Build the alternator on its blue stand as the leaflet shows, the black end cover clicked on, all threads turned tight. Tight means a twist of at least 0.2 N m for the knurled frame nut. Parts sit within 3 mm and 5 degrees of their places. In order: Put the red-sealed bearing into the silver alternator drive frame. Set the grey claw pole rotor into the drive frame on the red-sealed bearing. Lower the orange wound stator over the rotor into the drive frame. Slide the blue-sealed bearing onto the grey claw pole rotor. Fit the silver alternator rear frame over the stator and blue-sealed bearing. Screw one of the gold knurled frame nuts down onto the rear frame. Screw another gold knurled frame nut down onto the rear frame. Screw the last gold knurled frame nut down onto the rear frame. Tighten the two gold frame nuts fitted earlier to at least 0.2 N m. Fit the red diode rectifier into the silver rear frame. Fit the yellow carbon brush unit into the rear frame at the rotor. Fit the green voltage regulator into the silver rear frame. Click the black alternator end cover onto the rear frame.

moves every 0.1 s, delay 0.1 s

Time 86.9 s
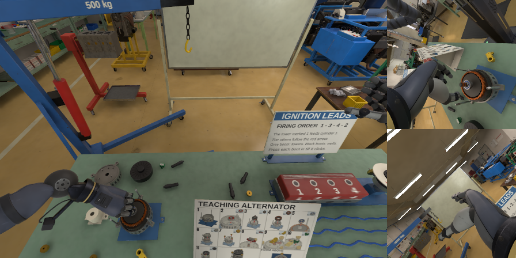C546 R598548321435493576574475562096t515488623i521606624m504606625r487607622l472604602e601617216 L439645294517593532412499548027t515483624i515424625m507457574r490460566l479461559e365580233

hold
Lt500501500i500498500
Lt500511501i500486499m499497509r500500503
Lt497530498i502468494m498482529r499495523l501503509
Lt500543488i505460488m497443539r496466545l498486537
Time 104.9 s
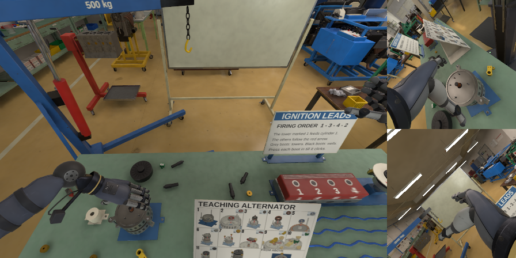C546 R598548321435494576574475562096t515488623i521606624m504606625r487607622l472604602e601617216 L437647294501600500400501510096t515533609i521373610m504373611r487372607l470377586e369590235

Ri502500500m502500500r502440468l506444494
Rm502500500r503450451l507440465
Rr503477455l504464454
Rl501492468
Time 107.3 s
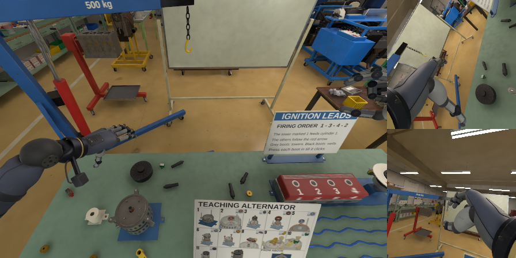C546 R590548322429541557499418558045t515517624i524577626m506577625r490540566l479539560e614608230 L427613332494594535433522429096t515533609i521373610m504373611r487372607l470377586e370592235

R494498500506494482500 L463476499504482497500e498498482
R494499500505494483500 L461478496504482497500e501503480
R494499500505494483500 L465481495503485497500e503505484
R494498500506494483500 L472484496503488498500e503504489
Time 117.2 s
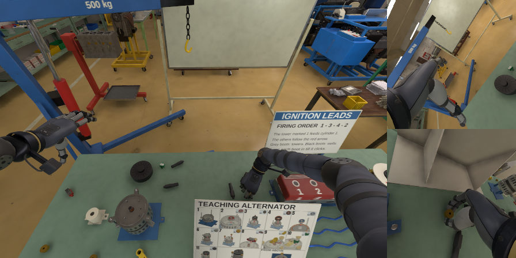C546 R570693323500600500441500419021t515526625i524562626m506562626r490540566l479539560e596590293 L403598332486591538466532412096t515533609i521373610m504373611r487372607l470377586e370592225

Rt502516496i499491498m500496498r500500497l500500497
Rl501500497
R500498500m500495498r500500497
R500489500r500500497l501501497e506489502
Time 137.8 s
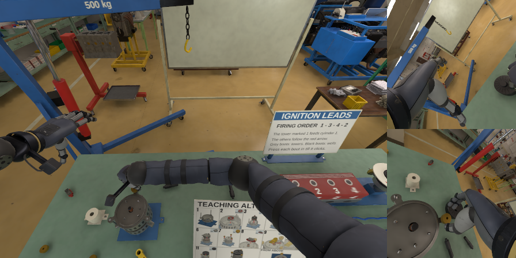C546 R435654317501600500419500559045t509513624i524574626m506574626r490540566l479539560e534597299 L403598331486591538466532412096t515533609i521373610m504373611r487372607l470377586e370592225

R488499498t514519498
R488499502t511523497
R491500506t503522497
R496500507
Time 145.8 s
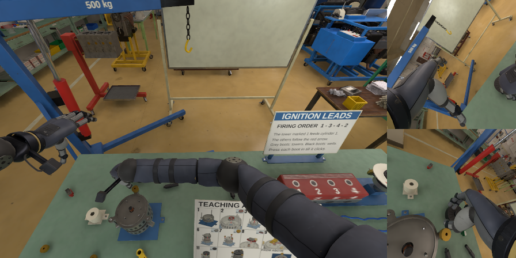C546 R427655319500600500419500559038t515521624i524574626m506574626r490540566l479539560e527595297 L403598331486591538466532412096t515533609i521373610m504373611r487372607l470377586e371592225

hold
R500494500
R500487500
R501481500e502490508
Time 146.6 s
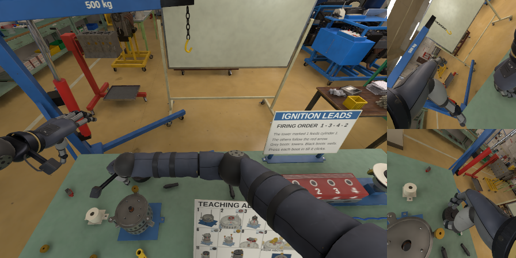C546 R427646319500600500419500559039t515520624i524574626m506574626r490540566l479539560e528591300 L403598331486591538466532412096t515533609i521373610m504373611r487372607l470377586e370592225

hold
hold
Lt500499502i500503503m500501501r500501501
Lt501493506i501509508m500506505r500519507l501508508
Lt501486510i502514511m501513510r500566500l503539520
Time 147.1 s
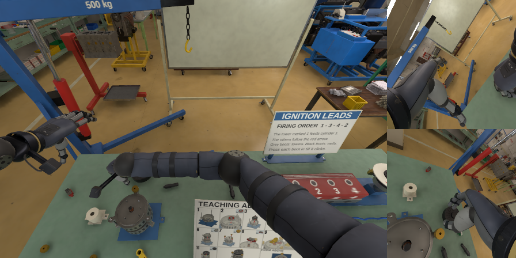C546 R427646319500600500419500559039t515520624i524574626m506574626r490540566l479539560e528591300 L403598332486591538466532412096t515533610i521373610m504373611r487373607l470377586e371592225

Lt502483510i503516510m502517511r502579474l507573504
Lt500486508i502514507m502515509r503558455l508572469
Lr502523464l505541457
Lr501505484l501509471
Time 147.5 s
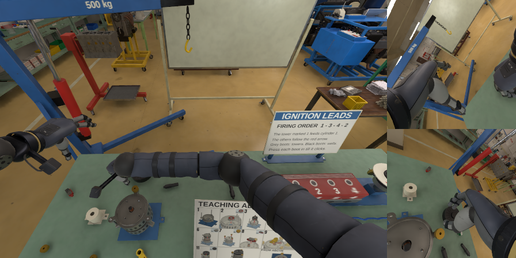C546 R427646319500600500419500559039t515520624i524574626m506574626r490540566l479539560e528591300 L403598331486591538466532412096t516516622i524391623m506390623r489455586l477452591e371592225

Lt499499500l501500492
Lr501500498l501500498
R504499500 L499502499t499491501i500509501m500505500r500500496l501500497
R515495502503501503500 L493510493499501501500t500483501i500516501m500512500
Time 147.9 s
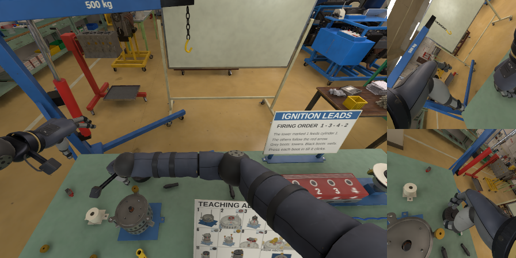C546 R427646319500600500419500559039t515520624i524574626m506574626r490540566l479539560e528591300 L403598331486591538466532412096t515512623i524395624m506394625r490460570l479461563e371592225

R529490504506503507500 L488519485498502502500t500484501i500514501m500512500
R542487505508504509500 L483526479497502503500t500487500i500512500m500512500
R549485505510504510500 L480531475497502504500t500486500i500512500m500512500
R553484506511504511500e565509499 L478535473497503504500t500493500i500511500m500512500
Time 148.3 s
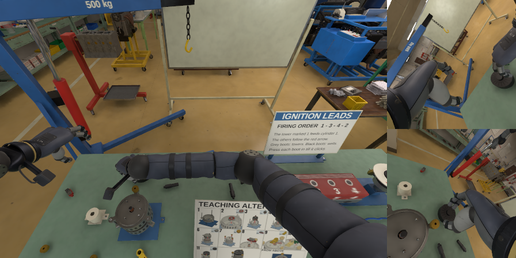C546 R438642321492599508422489561039t515520624i524574626m506574626r490540566l479539560e542594302 L399605326485592536463529412069t515494624i524412626m506407625r490460566l479461560e374595216

R554484506510504511500 L476537472496503504500t500494500i500505500m500512500
R553483507509504509500 L475537472496503505500t500497500i500503500m500505500
R552484507508504506500 L475537472496502505500t500502500i500501500m500501500
R552483508506504504500e553494488 L475537472496502505500t501490499i499507499m500504499r500500499l500500499
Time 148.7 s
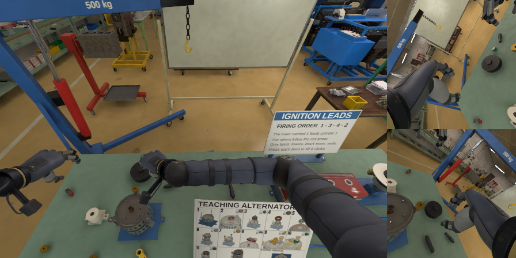C546 R459635324478595523429468562039t515520624i524574626m506574626r490540566l479539560e569598300 L388621315481592533458522412048t515485624i524422626m506421625r490460566l479461560e380596201

R553484508504504502500e551487489 L476537472496503505500t500498500i500501500m500502500r501500500
R552483509503504500500e548483489 L476537472496503504500t501488498i499505499m500506499r500500499l500500499
R551483508502505499500e545481487 L476537472496503504500t499503500i500497500m500500501r500500501l500500501
R551483508502505498500e543478485 L475537472496503503500l500500501
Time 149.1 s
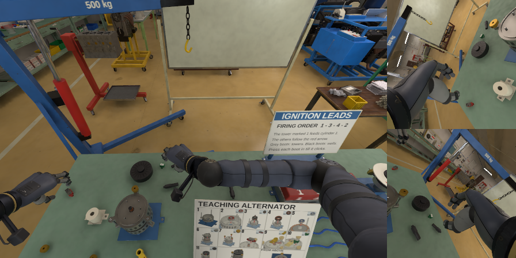C546 R481628328476592532434461564039t515520624i524574626m506574626r490540566l479539560e590594294 L377636303476593529453515413039t516479624i523426625m506424625r490460566l479461559e384594190

R551483508502505497500e542476483 L475537472495503502500
R551483508501504497500e541474480 L475537472494503501500m500499500
R550483508500505496500e539473479 L475536473493503499500
R550483509501505496500e535470478 L475536473492503496500
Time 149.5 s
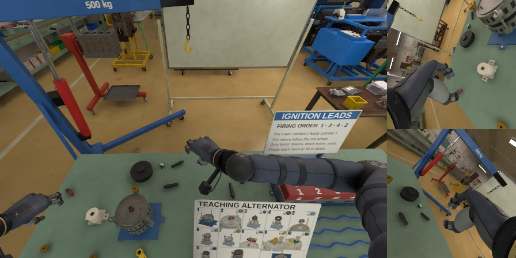C546 R503621331481592536437461567039t515520624i524574626m506574626r490540566l479539560e608584287 L367652291474594523449507414044t515483624i523423625m506423626r490460567l478461560e386592186

R550483509501505495500 L474536473492504494500
R551483509500505495500 L473537473491504491500
R550483508500505495500 L473536474490504488500
R550483508500505496500 L476533477490504488500
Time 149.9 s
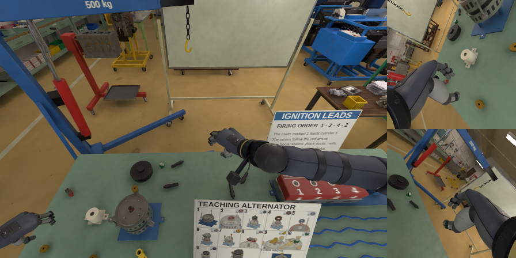C546 R522614334489592538439464571039t515520624i524574626m506574626r490540566l479539560e622571276 L357666280482597515445502416045t515483624i523423625m506423626r490460567l478461560e384594190

R551483509500505496500 L479529481491503490500
R551483509501505496500 L486524486494502493500
R551483508501505496500 L493519492497501496500
R550484507501504497500 L498511497
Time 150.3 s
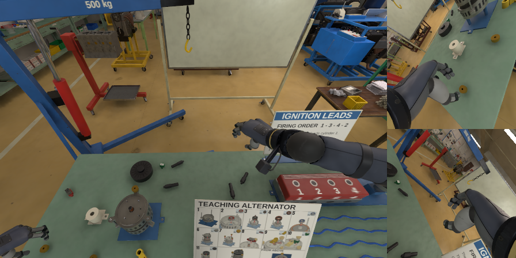C546 R547606338498592539443467575039t515520624i524574626m506574626r490540566l479539560e632561261 L348681270499600502441501419045t515483624i523423625m506423626r490460567l478461560e380598202

R547484507501504497500
R539487507501504497500
R529490505500503498500
R515495503
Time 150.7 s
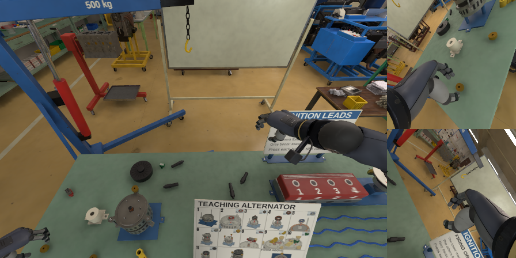C546 R567599341505592540446468578039t515520624i524574626m506574626r490540566l479539560e636554248 L347683269500600501441501420045t515483624i523423625m506423626r490460567l478461560e380599205

hold
hold
hold
hold
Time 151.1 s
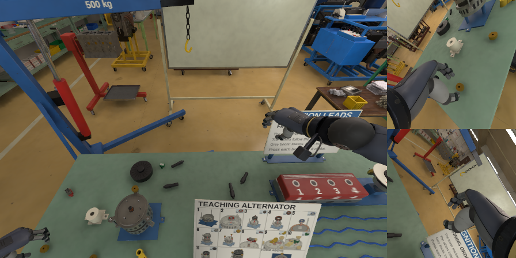C546 R571598341506592540447469579039t515520624i524574626m506574626r490540566l479539560e636553245 L347683269500600501441501419045t515483624i523423625m506423626r490460567l478461560e380599204

L500501499
L500508499499500500500
L500516500
L499520501
L499519500500499500500
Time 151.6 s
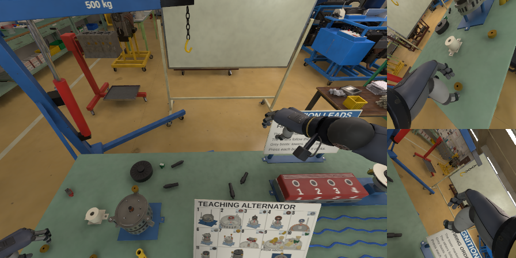C546 R571598341506592540447469579039t515520624i524574626m506574626r490540566l479539560e636553245 L347687269500600500441500419045t515483624i523423625m506423626r490460567l478461560e381601207

L500514500
L500510500
hold
L500501500
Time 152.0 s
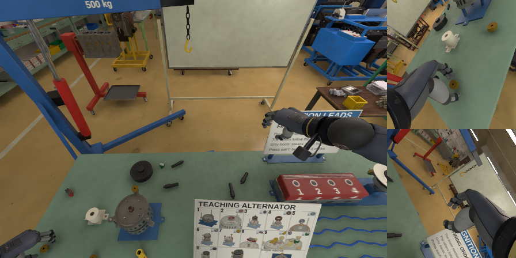C546 R571598341506592540447469579039t515520624i524574626m506574626r490540566l479539560e636553245 L347693269501600500441500419045t515483624i523423625m506423626r490460567l478461560e382604211

hold
hold
Lt500495501i500504501m500505500
hold
Lt500495500i500505500m500506500
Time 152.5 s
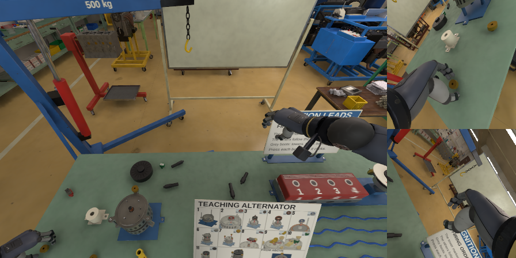C546 R571598341506592540447469579039t515520624i524574626m506574626r490540566l479539560e636553245 L347693269500600500441500419040t515481624i523425626m506426626r490460567l478461560e382604211

Lt500495500i500507500m500506500
Lt500495500i500507500m500506500
Lt500496500i500506500m500506500
Lt500495500i500507500m500506500
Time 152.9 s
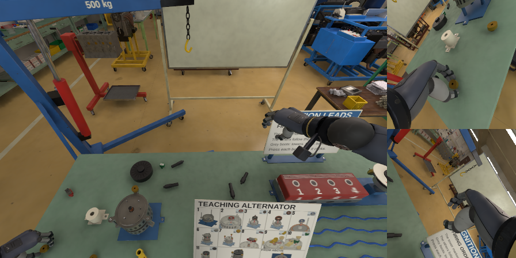C546 R571598341506592540447469579039t515520624i524574626m506574626r490540566l479539560e636553245 L347693269500600500441500419028t515475625i523432626m506432626r490460567l478461560e382604211

Lt500495500i500507500m500506500
Lt500499500i500504500m500501500
Lt501492498i500503498m500503498r500500499l500500499
Lt501485496i499506498m500506497r500500497l501500497
